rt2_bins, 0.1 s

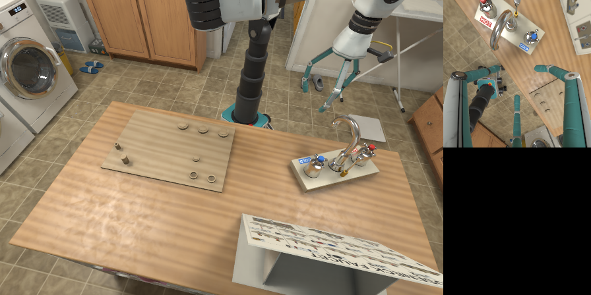R 471 -383 264, -2 -4 -100, -53 -85 5, 90, tips 0 -51 200, 44 26 200, -44 26 199. Base. Camera 571 -982 698, -36 47 -81, 75 66 5

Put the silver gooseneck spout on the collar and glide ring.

1 128 128 128 128 128 128 123 128 128 128 128 128 128 128 128 128 128 128 128
